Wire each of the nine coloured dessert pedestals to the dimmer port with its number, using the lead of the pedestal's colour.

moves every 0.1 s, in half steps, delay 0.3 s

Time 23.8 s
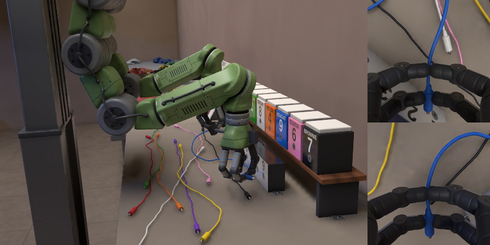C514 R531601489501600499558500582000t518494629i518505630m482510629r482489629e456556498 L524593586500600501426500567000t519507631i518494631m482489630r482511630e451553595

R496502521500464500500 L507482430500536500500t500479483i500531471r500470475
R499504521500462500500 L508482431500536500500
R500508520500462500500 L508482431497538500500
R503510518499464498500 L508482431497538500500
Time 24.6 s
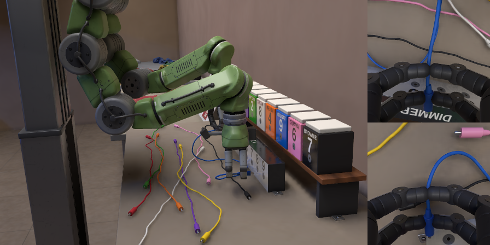C514 R531604498501600500505500600000t518494629i518505630m482510629r482489629e455556499 L529586556501600501473500596000t519507631i518494632m482489630r482511630e462548585

R512516506 L502492473
R505506504
L497498500497500500500
hold
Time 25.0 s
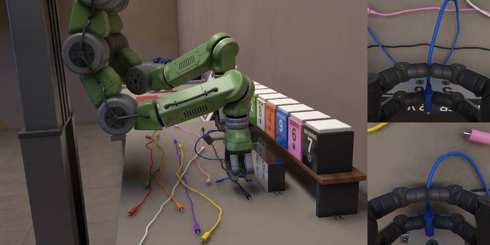C514 R534607500501600500489500599000t518494629i518505630m482510629r482489629e457556499 L530584545501600501488499599000t519507631i518494632m482489630r482511630e466545581

hold
hold
hold
L500498503
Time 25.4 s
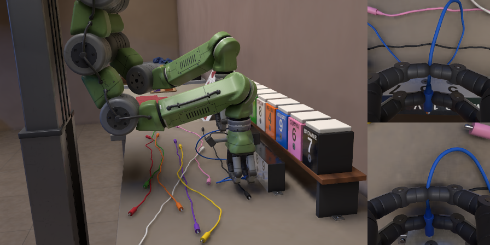C514 R534608500501600501489500599000t518494629i518505630m482510629r482489629e457556499 L530583544501600500489500599000t519507631i518494632m482489630r482511630e466545581

hold
R498498501499498498500
hold
R498500501500500500500
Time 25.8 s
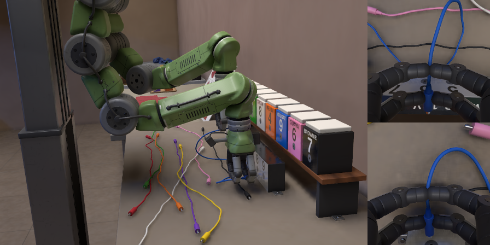C514 R534608500501600501489500599000t518494629i518505630m482510629r482489629e457556499 L530583544501600500489500599000t519507631i518494632m482489630r482511630e466545581

hold
R502498503500502500500 L498500501
R506498505500504503500
R511498504
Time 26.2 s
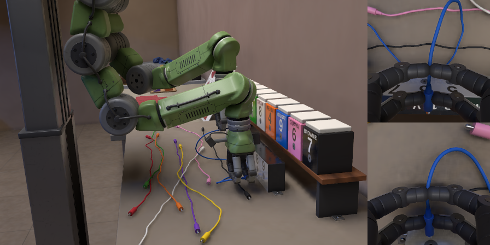C514 R534608500502600500489500599000t518494629i518505630m482510629r482489629e457556499 L530583544501600500489500599000t519507631i518494632m482489630r482511630e466545581

R514498505
R514498505500502500500
R511498504
R510498503
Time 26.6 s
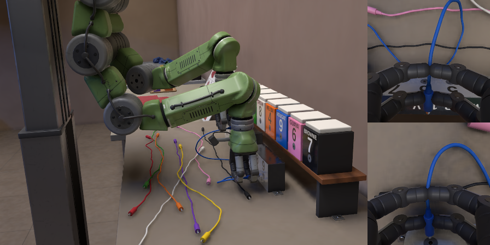C514 R537608501500600500490500600000t518494629i518505630m482510629r482489629e460556499 L530584544501600500489500599000t519507631i518494632m482489630r482511630e466545581

R508496501
R511496502
R512496503
R514496502
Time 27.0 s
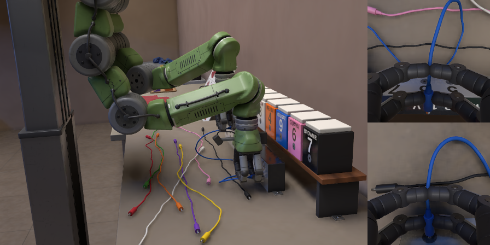C514 R539608501500600500491500600000t518494629i518505630m482510629r482489629e463556499 L530584544501600500489500599000t519507631i518494632m482489630r482511630e466545581

R517496502
R517496502
R517496502
R518496501
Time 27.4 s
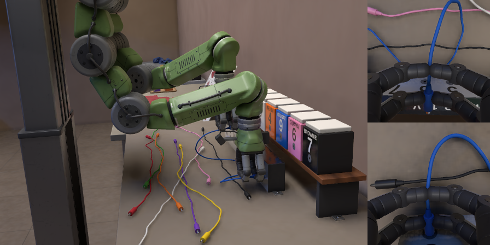C514 R541608501500600500492500600000t518494629i518505630m482510629r482489629e465556499 L530583544502600500489500599000t519507631i518494632m482489630r482511630e466545581

Rr500528479
hold
hold
R506496501
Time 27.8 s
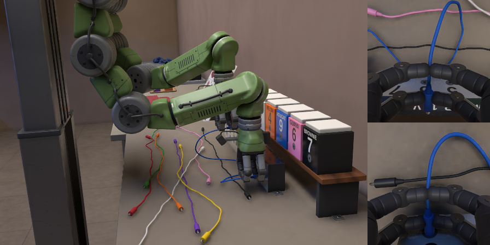C514 R541608501500600501492499600000t518494630i518505630m482510629r482489629e466556499 L530583544502600500489500599000t519507631i518494632m482489630r482511630e466545581

R496496501
R496498501
R496498501
hold
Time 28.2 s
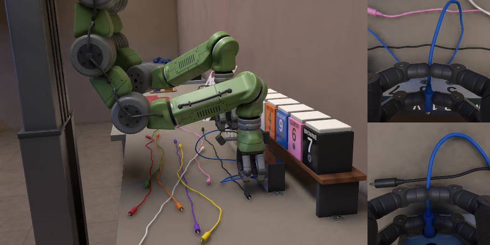C514 R541608501501600500491500600000t518494630i518505630m482510629r482489629e464556499 L530583544501600500488500599000t519507631i518494632m482489630r482511630e466545581

hold
hold
hold
R501498502t500517486i500473477m500474480r500527480
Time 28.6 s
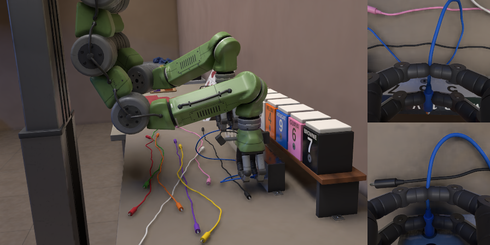C514 R541608501500600500491500600000t518494630i518505630m482510629r482489629e464556499 L530584544501600500488500599000t519507631i518494632m482489630r482511630e466545581

R504498502t500508492i500485487m500484489r500517489 L498498501502500499500
Rt500494500i500504498m500500499r500500499
R503496500500500500500t500486503i500514501m500509502r500492502
Rt501486502i500516501m500510502r500490502
R500496503t500489501i500514501m500510501r500490501
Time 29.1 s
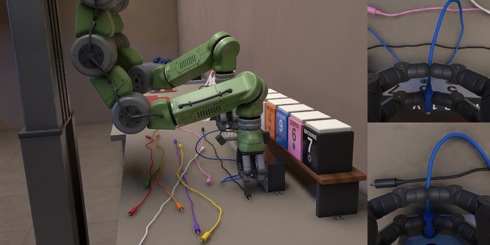C514 R541608501500600500491500600000t518493629i518505630m482510629r482489629e464556499 L530583544502600500489500599000t519507631i518494632m482489630r482511630e466545581

R494484502t500497499i500506500m500505500r500496500
R490472497i500501500m500501500
R488466484500506500500t500502500m500499500
R488468474500512500500r500501500
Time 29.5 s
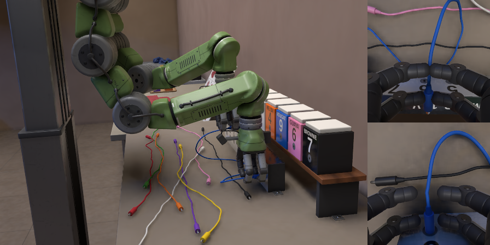C514 R541607501500600500491500600025t518479631i518520630m482520631r482480631e465555499 L531584544502600501489500599000t519507631i518494632m482489630r482511630e466545581

R493476470500522500500m500499500
R497484472498532501500
R496490475498536501500
R497490472500538500500
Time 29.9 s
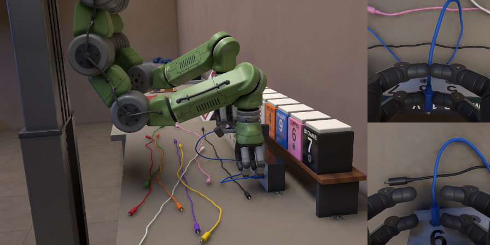C514 R539600497500600500498500600024t518480631i518520630m482520631r482480630e464554499 L530583544502600500489500599000t519507631i518494632m482489630r482511630e466545581

R497490472500538500500
R495492471500538500500
R495492471500538500500
R497492472500536500500 L499498498
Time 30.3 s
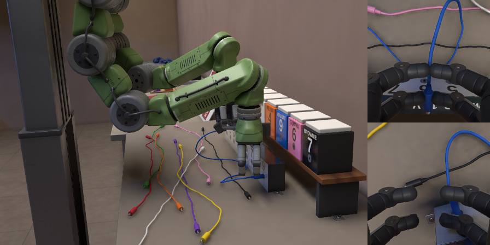C514 R539598491500600501525499597024t518481631i518520630m482520631r482480630e464554498 L531584544502600500489500599000t519507631i518494632m482489630r482511630e466545581

R497494472498536501500 L503498485
R497494472498538501500 L509498466
R497494470500538500500 L519498440
R498494471500536500500 L528494418
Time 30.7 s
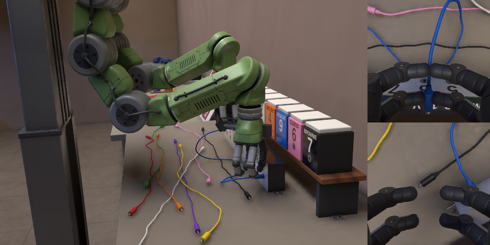C514 R539597485500600501551499586024t518481631i518520630m482520631r482480630e465554497 L531583544502600500488500599000t519507631i518494632m482489630r482511630e467545580

R497494470499536498500 L534494406
R497494470497538500500 L537496406
R497494472498538501500 L540496417
R497494472500536500500 L541498431
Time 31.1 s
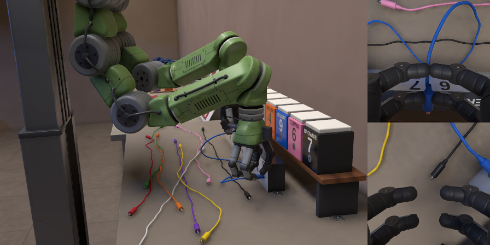C514 R539596478500600501573500569024t518481631i518520630m482520631r482480630e466554495 L536583530501600501489499599000t519507631i518494632m482489630r482511630e476540570

R497492472500536500500 L538500458
R497492472500538500500 L529502483
R495494474500536500500 L515500496
R496494475500534500500
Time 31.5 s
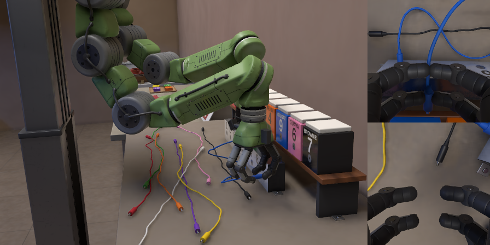C514 R538595472500600500589500546024t518481631i518520630m482520631r482480630e468554494 L545583513501600501489499599000t519507631i518494632m482489630r482511630e485532559

R497494480500528500500
R496494485499520498500
hold
R497498500498502501500
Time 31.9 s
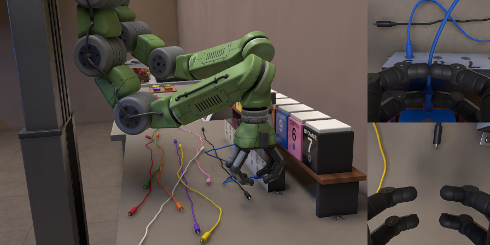C514 R538594466500600501598500521024t518481631i518520630m482520631r482480630e469554492 L548584511502600501488499599000t519507631i518494632m482489630r482511630e487531558

hold
R500498503500500500500
hold
hold
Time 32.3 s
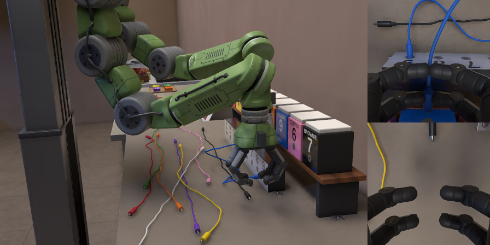C514 R538594464500600500599500515024t518481631i518520630m482520631r482480630e470554492 L548584511502600501489500599000t519507631i518494632m482489630r482511630e487531558

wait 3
L497498502
hold
R497496502
hold
hold
L504496502498500501500
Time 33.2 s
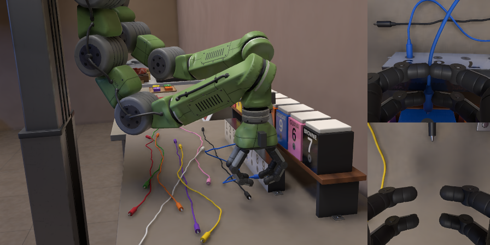C514 R538594464500600500599500515024t518481631i518520630m482520631r482480630e470554492 L548583511502600501489500599000t519507631i518494632m482489630r482511630e487531559

L510496503
L514494505500500503500
L514496505
L512496503
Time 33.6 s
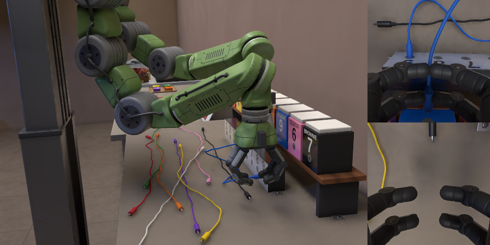C514 R538594464500600500599500515024t518481631i518520630m482520631r482480630e470554492 L549583511501600500489500599000t519507631i518494632m482489630r482511630e488530558

L510498503
L510496503
L508496504
L511496504
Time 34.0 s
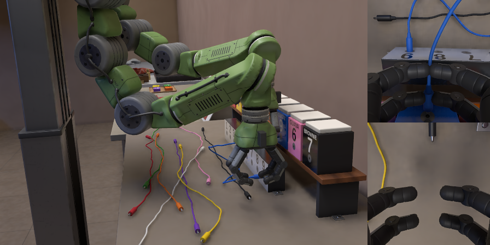C514 R538594464500600500599500515024t518481631i518520630m482520631r482480630e470554492 L552583512500600500489500599000t519507631i518494632m482489630r482511630e491527558

L514496505
L515496503
L516496505
L518496504
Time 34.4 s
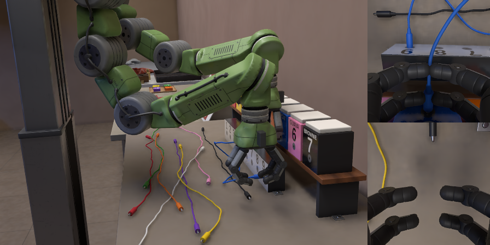C514 R538593464500600500599500515024t518481631i518520630m482520631r482480630e470554492 L554583512500600500489500599000t519507631i518494632m482489630r482511630e492525557

L519496505
R501500502 L519496505
hold
hold
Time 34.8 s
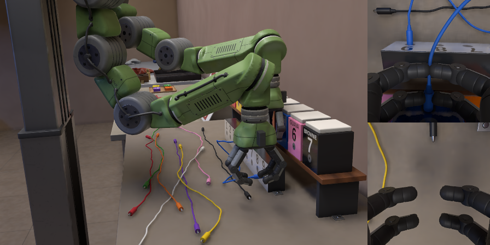C514 R537593464500600500599500515024t518481631i518520630m482520631r482480630e470554492 L555583512499600500489500599000t519507631i518494632m482490630r482511630e494524557

L505496504
L494496502
L494496502
L494496502
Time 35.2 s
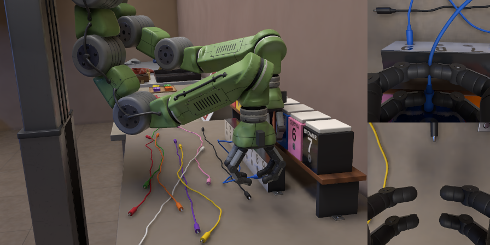C514 R537593464500600500599500515024t518481631i518520630m482520631r482480630e470554492 L555583512500600500489500599000t519507631i518494632m482490630r482511630e493525557

hold
hold
L500498503i500531471m500529476
L502498503t500487488i500523480m500522483r500477483
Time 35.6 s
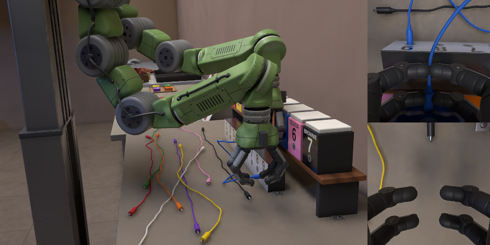C514 R539594464500600500599500515024t518481631i518520630m482520631r482480630e470554492 L555583512500600500489500599000t519507631i518494632m482490630r482511630e492526557

L502496503t500501496i500504493m500505495r500494495
Lt500511500i500488499m500492500r500507500
Lt500513500i500485499m500490500r500509500
R500500503 L500494503t500512502i500484502m500489501r500510501
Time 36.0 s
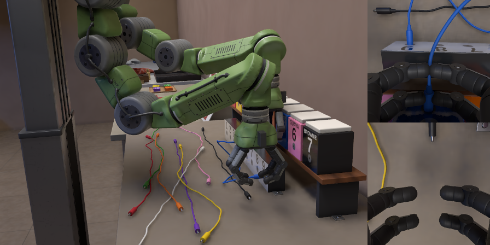C514 R538594464500600500599500515024t518481631i518520630m482520631r482480630e470554492 L555583512500600500489500599000t519507631i518494632m482490630r482511631e493525557

R499508516 L494482502t500505501i500492501m500494501r500506501
R496516531 L488470507i500498500m500499500r500502500
R495526549 L480468530500496500500t500499500m500501500
R496534561 L472476559500488500500i500501500r500499500
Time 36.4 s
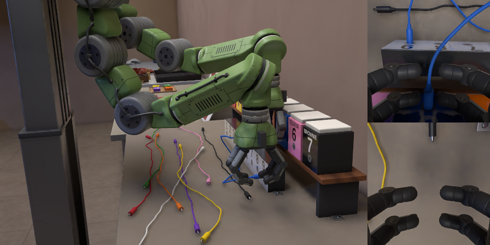C514 R538594465500600500599500515024t518481631i518520630m482520631r482480630e469555492 L556582512500600500489500599024t519520630i518481630m482480630r482519631e492525557

R496544564 L470488586500476500500
R497552558 L469500601501468502500
R498554540 L471508607501466502500
R499550521t500502500i500498500m500497500r500502500 L473512609501464502500
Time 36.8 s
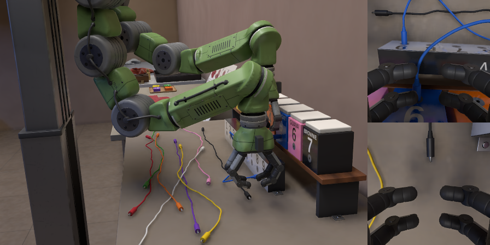C514 R538601475500600500599500515024t518481631i518520630m482520631r482480630e465557496 L551576520501600500482501598024t519520631i518480630m482480630r482520631e487532565

R498536507t500504500i500495500m500495500r500505500 L473514609501464502500
R498522501t500504500m500495500e497504500 L471514607501464502500e455518557
Rt500504500i500495500m500495500r500505500e500504500 L471514607501464502500e453506554
R498500501t500503500i500495500m500495500r500505500 L471514610501464502500e456510548
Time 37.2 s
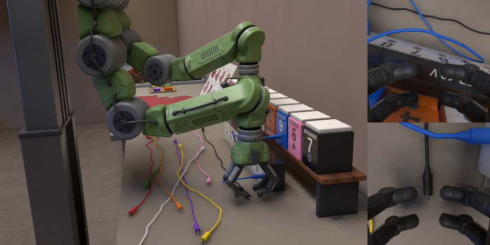C514 R538612483499600500599501515022t518481631i518519630m482519631r482481630e462559497 L545578543501600499458501591023t519520631i518481630m482480630r482519631e478540578

Rt500503500i500495500m500495500r500505500e500502500 L472516612501464502500e457508546
R497498500t500503500i500495500m500495500r500505500 L473516609503464500500e458508540
R493498488500504500500t500499500i500500501m500495500r500505500 L471514607503464500500e461510535
R488498474500508500500i500501500m500495500r500505500 L473512606501464502500e466512531
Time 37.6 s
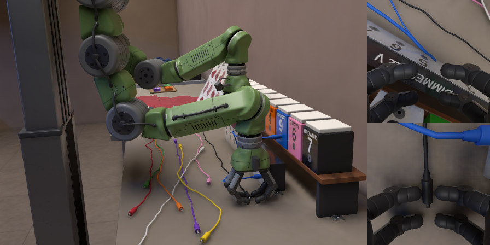C514 R538614482500600500599500515011t518486631i518513630m482513631r482487630e462559497 L539581566501600499436501577023t519520631i518481630m482480630r482519631e468542589

R485496467500510500500m500495500r500505500 L473514606501464502500e469510526
R486496468500508500500i500502499m500507500r500494500 L471514607503464500500e471510525
R493498480t500495500i500507500m500513500r500488500 L471514607503464500500e474510522
R495498494497502500500 L471514607501464502500e480510520
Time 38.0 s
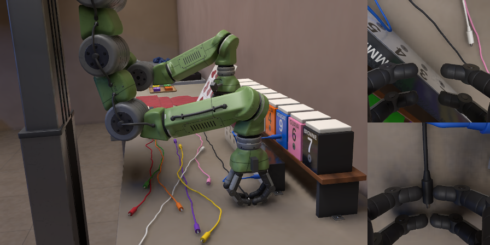C514 R536614479500600501599500511011t518486631i518513631m482507631r482492630e461559496 L534584589500600499418501557023t519520631i518481630m482480630r482519631e459545596

Ri500505500 L473514606500464500500e486508518
R498496501500500500500 L474514608502464499500e491504517
R500486500 L474512608503464500500
R498472501 L473512606501466502500
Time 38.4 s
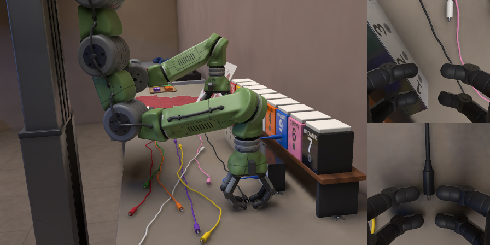C514 R535614475500600500600500508021t518481631i518518631m482518631r482483631e461560496 L528587611500600499405500533023t519520631i518481630m482480630r482519631e454547600

R498450507 L472514605501466502500
R498432517 L472512599503466500500
R498428527 L478510580503472500500
R497434532 L485506557503482500500
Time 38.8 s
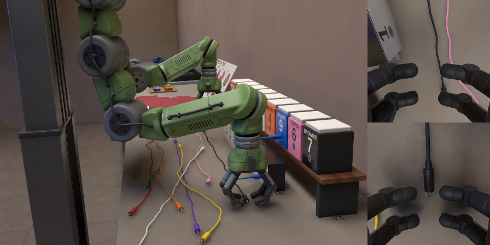C514 R535609475500600500600500508023t518480631i518519631m482520631r482481631e462559496 L522590634500600499400500507023t519520631i518481630m482480630r482519631e454548605

R498448527 L492502529502492499500
R497466520
R497484510
L499498498501500502500
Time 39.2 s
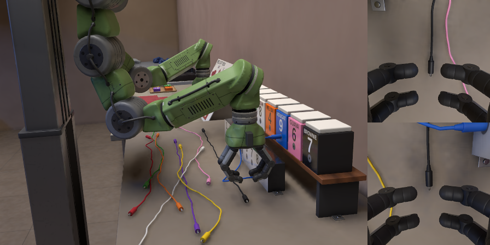C514 R535595481501600500600499508023t518480631i518519631m482520631r482481631e463557496 L518592650500600499401500489023t519520631i518481630m482480630r482519631e455548609

hold
hold
L499500498
hold
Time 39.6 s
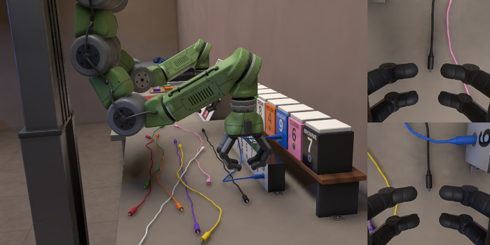C514 R534592483500600500600500508023t518480631i518519631m482520631r482481631e464556497 L518592650500600500401500489023t519520631i518481630m482480630r482519631e456548609

hold
R498500497
hold
hold
hold
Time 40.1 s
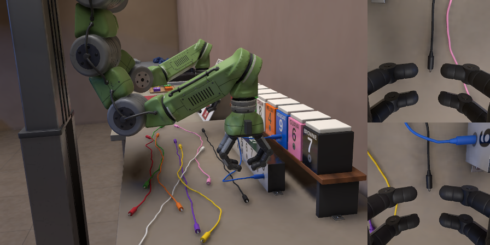C514 R534592483500600500600500508023t518480631i518519631m482520631r482481631e464556497 L518592650500600500401500489023t519520631i518481630m482480630r482519631e456548609

R499516508 L496516495
R498536517 L496536488
R497556522 L495558484500502500500
R498570524 L495570484500504497500
R499572518 L496572488
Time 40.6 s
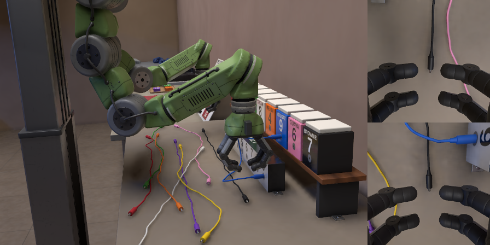C514 R534595484500600500600500508023t518480631i518519631m482520631r482481631e463558497 L517595649500600500401500489023t519520631i518481630m482480630r482519631e455550608

R498564511t500504500i500497500m500497500r500503500 L497564492500502500500t500498500i500503500m500503500r500497500
R496546505t500507500i500495500m500494500r500505500 L498544497t500495500i500505500m500505500r500495500
R498526501t500506500i500495500r500505500 L497524500r500495500
R499510498t500504500i500495500m500494500r500505500 L497510500t500496500i500505500m500505500r500495500
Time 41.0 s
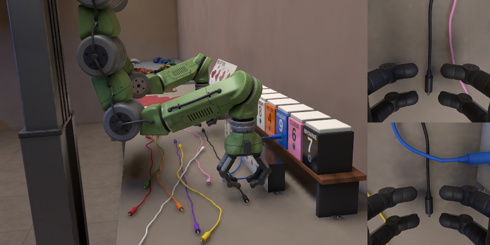C514 R534609488499600500600501508023t518480631i518519631m482520631r482481631e459560498 L517609646500600500400500491023t519520631i518481630m482480630r482519631e452554606

Rt500502500i500495500m500494500r500505500 L497502500t500497500i500505500m500505500r500495500
Rt500502500i500495500m500495500r500505500 Lt500497500i500505500m500505500r500495500
R497502500t500503500i500495500m500500499r500501500 Lt500497500i500505500m500502500r500495500
Rt500504500i500495500 Lt500496500i500505500m500499500r500501500
